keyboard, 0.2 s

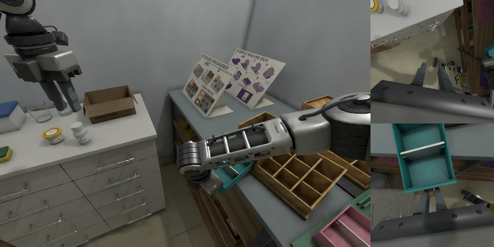R 78 464 277, 31 92 25, 63 0 -77, 15. L -285 190 319, 0 100 0, 99 0 -15, 30. Base. Head 8 37. Camera 1347, 0 61 79, 100 0 0

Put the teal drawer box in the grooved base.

R> d7 f3 w5 x15
